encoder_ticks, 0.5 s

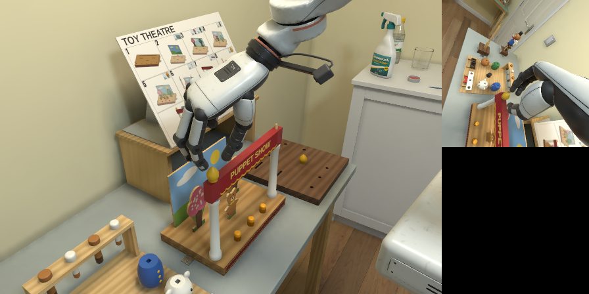R joints -18 -1 131 -111 -34 85, 489 251 263, 19 0 -98, 34 94 6, 32, tips 21 40 177, 33 93 178, 9 94 178, -14 57 92, -31 56 84. Torso joints 576. Base. Camera 73 630 610, 62 -60 -50, -70 -71 -2
1841,2039,3534,783,1657,3015,32,21,40,177,33,93,178,9,94,178,-14,57,92,-31,56,84,576,0,0,2048

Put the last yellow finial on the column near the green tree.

1999,2035,3493,758,1543,3029,36,21,38,176,34,95,178,9,95,178,-14,57,94,-30,55,84,576,0,0,2048
